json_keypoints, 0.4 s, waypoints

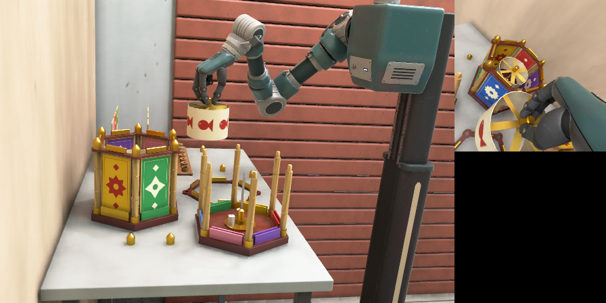R 508 -49 295, 2 -1 -100, 98 20 1, 7, tips 14 35 124, 24 55 126, 5 58 125, -10 42 56, -22 42 51. Base. Camera 666 1198 514, -17 -95 -28, -99 15 7
{"arm": {"points": [506.6, -47.8, 414.7, 495.3, -51.5, 294.5, 521.6, -46.1, 294.9], "thumb": [14.5, 34.6, 124.1], "index": [23.5, 54.8, 125.7], "middle": [5.5, 58.1, 125.1], "ring": [-9.7, 42.2, 55.9], "little": [-22.0, 41.6, 50.8]}, "base": [0.0, 0.0, 0.000]}

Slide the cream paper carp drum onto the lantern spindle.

{"arm": {"points": [459.5, 96.9, 444.4, 453.3, 91.0, 324.3, 468.6, 103.9, 324.5], "thumb": [16.9, 48.7, 119.7], "index": [21.7, 46.7, 122.7], "middle": [5.4, 51.4, 122.1], "ring": [-9.8, 42.4, 55.7], "little": [-21.5, 41.3, 51.2]}, "base": [-0.1, 0.0, 0.000]}
